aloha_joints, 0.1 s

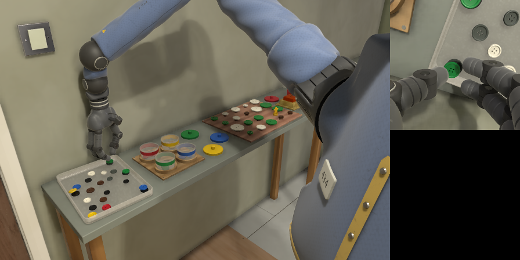R joints -36 127 10 104 -53 20 72, 673 -615 54, 0 -2 -100, 58 82 -2, 15, tips 0 -20 177, 15 18 178, -15 18 178. Torso joints 552. Base. Camera 387 376 612, -2 -90 -44, -100 4 -3
[-0.621, 2.221, 0.181, 1.822, -0.934, 0.345, 1.256, 0.10, 0.000, -0.020, 0.177, 0.015, 0.018, 0.178, -0.015, 0.018, 0.178, 0.552, 0.000, 0.000, 0.000]

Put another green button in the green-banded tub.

[-0.624, 2.213, 0.181, 1.826, -0.925, 0.331, 1.259, 0.10, 0.000, -0.020, 0.176, 0.015, 0.018, 0.178, -0.015, 0.019, 0.178, 0.553, 0.000, 0.000, 0.000]
